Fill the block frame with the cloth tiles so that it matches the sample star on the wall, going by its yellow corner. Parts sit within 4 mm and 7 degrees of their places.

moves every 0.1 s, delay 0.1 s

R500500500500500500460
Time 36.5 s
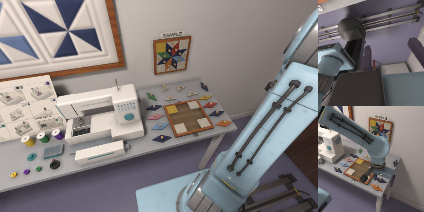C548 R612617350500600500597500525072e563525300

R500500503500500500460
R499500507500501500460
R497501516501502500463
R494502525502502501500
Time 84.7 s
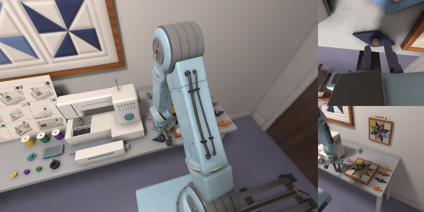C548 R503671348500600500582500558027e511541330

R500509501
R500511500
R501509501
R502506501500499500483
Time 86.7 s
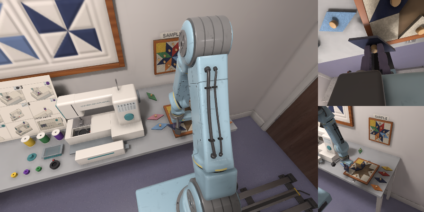C548 R528665364500600500600500505013e530539333

R546502528500529499500
R539504524500525500500
R530508518500519500500
R518511511500512500500
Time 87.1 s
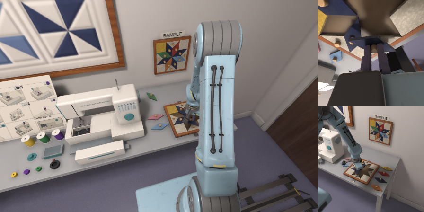C548 R547667375500600500593500464013e537544339

R508510505
R502507501
R500504500
hold
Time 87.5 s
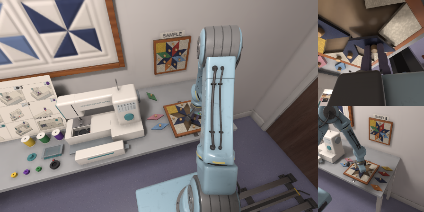C548 R550670377500600500590500457013e539547342

R500500500
hold
hold
R500501500
R500502501501500500500
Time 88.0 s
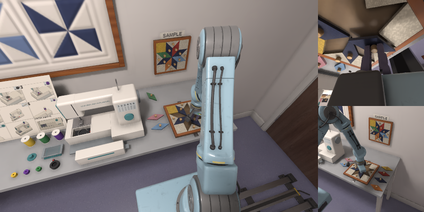C548 R550671377500600500591500457013e539547342

R500504501
R501506499
R501506498500499500500
R501505498
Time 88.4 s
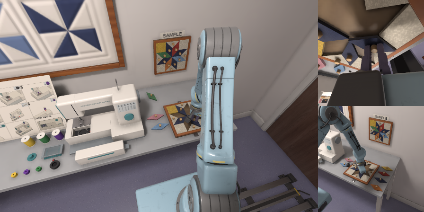C548 R551673377500600501591500458013e540548343

R501504498500499500500
R502503498
hold
hold
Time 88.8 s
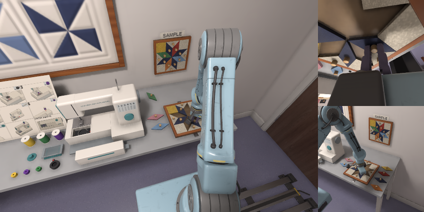C548 R551674376500600501591500459013e540549344

hold
R500500500500500500509
hold
hold
hold
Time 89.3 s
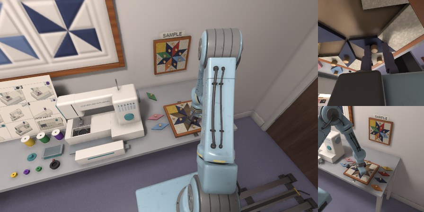C548 R551674376500600501591500459022e541549344

R500499500
R499495501
R498489501
R498484500
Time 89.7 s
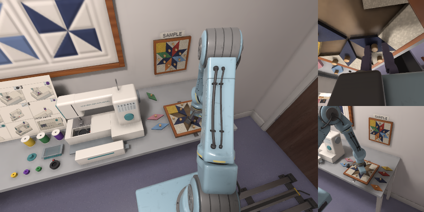C548 R551672376500600501591500459022e540547342

R502486501500499500505
R509491504500498500500
R519497509500495500500
R531499514500492500500
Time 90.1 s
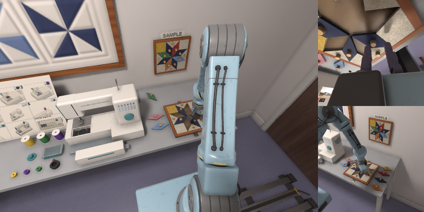C548 R555667378500600501593500462027e542545340

R542501519500489500500
R551502523499487500500
R553504524500486500500
R548507522500487500500
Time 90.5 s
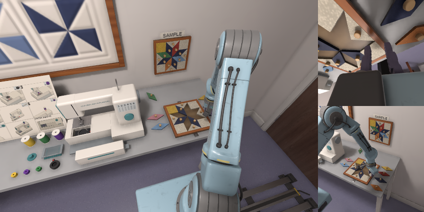C548 R575668387500600500598500480027e556551343

R538508517500490500500
R526506512500493500500
R515503507
hold
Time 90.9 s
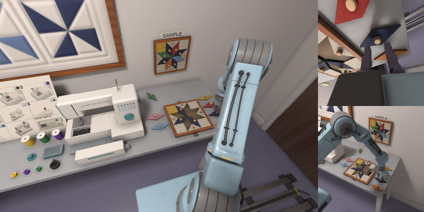C548 R587671393500600500600500492027e565557345

hold
R500500500
R500500500500499500500
hold
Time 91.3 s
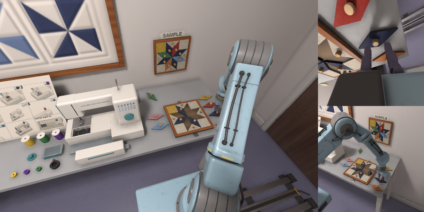C548 R588671393500600500600500492027e565558346

hold
R500502499
R500505499
R500509500
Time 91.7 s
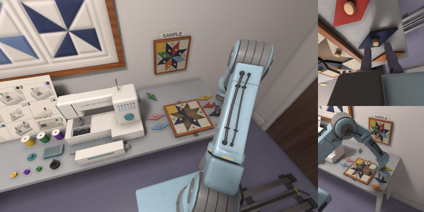C548 R588672392500600500600500492027e566558346

R500511500
R501510500
R502507500
hold
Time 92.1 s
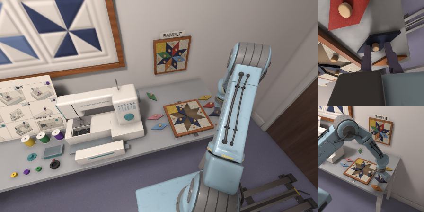C548 R588676392500600500600500492027e567561347

hold
R500500500501500500483
hold
hold
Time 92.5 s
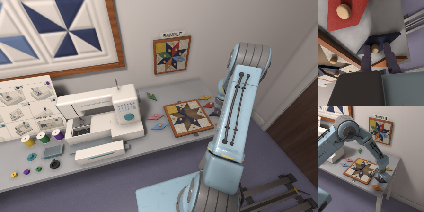C548 R588676393500600501600500492014e567561347

hold
R500499500
R500497500
R500493500
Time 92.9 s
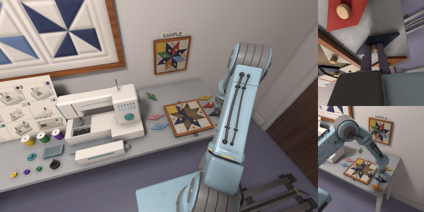C548 R588676393500600501600500492013e567560347

R500487499
R498482500
R492481500500498500500
R484482500499495500500
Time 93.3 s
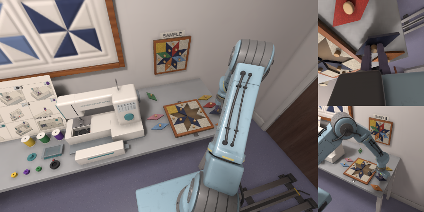C548 R587669392500600501600500493013e565556344

R472487501500491500500
R462494502500488500500
R455498501500486500500
R451500501500485500500
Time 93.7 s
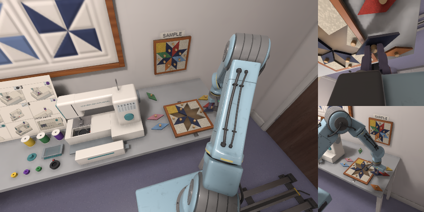C548 R572665393500600500600500510013e557552343

R454501501500486500500
R460503501500488500500
R472508501500492500500
R482512501500495500500
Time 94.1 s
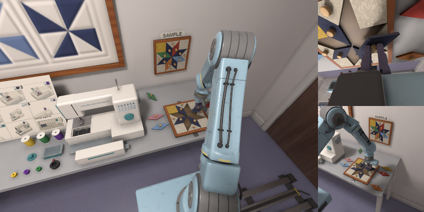C548 R555667394500600500596500527013e548551345

R492512500
R498508500500499500500
R500504500
hold
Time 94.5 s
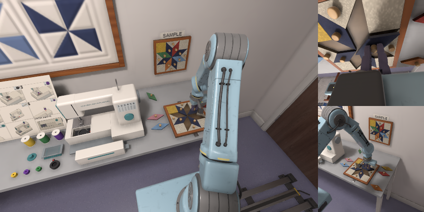C548 R553671394500600500596500529013e547553347

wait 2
R500501500
R500502500500499500500
R500504500
R500505500
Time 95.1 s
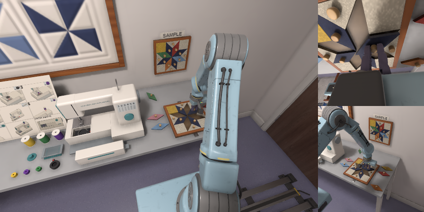C548 R553671394500600500595500530013e547554347

R501506501
R501505501
R502504501
R501503501
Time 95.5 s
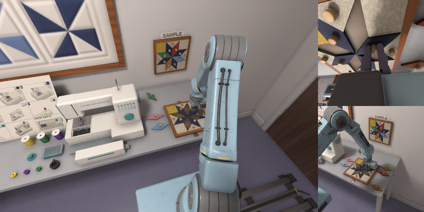C548 R553674394500600500595500530013e548556348

hold
hold
R500500500
hold
R500500500500500500509
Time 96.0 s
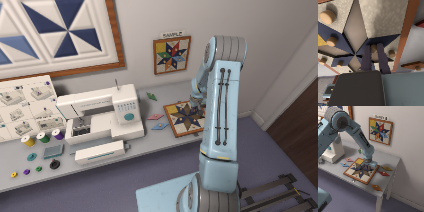C548 R553674394500600500595500530013e548556349

hold
hold
hold
hold
R499496500
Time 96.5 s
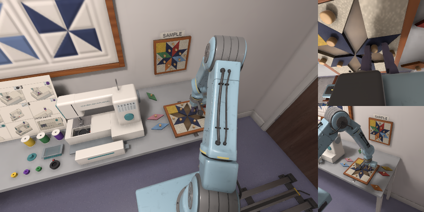C548 R553674394500600500595500530022e548556349

R498491500
R498486499
R500484500500500500505
R505488503500501500500
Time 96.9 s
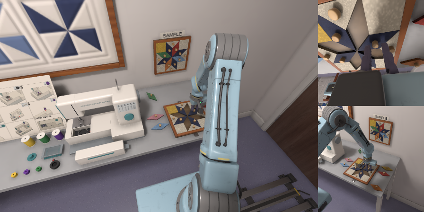C548 R553669394500600500595500530022e547552346

R511495506500504500500
R521499511500508500500
R530500516500512500500
R539502522500515500500
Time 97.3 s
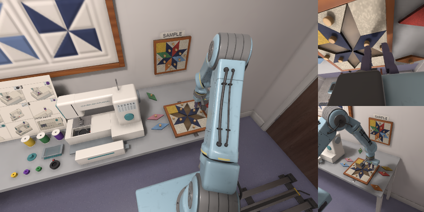C548 R561667399500600500598500519025e551554347

R542504525500516500500
R540506522500515500500
R534507518500513500500
R525506514500510500500
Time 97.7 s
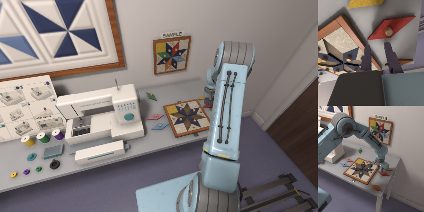C548 R578670408500600500600500497027e559563352

R515505509500506500500
R507502504
hold
hold
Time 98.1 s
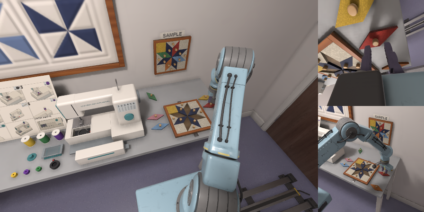C548 R582671410500600500600500492027e560566353

hold
R499502500
R500505500
R500509500
R500511500
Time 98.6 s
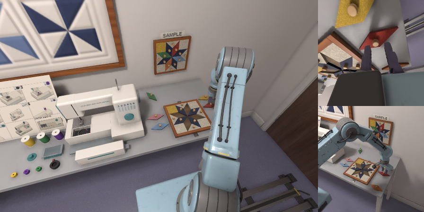C548 R582672410500600500600500492027e561567354

R501510500
R502507500500500500483
hold
hold
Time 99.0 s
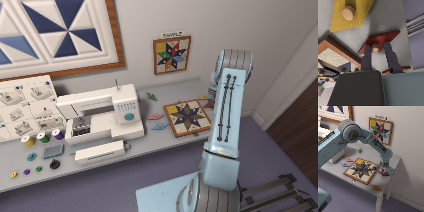C548 R583676410500600500600500492019e561569355

hold
hold
R500497500
R500493500
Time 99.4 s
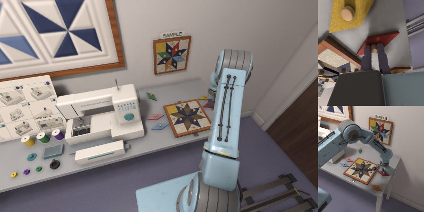C548 R583676410500600500600500492013e561569355

R500487500
R499482499500499500500
R495480498500496500500
R490482496500491500500
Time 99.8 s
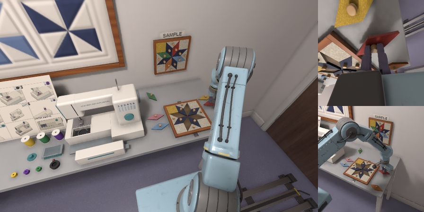C548 R582669410500600500600500494013e560564352

R481488494500484500500
R474494492500479500500
R470498491500475500500
R468499489500472500500
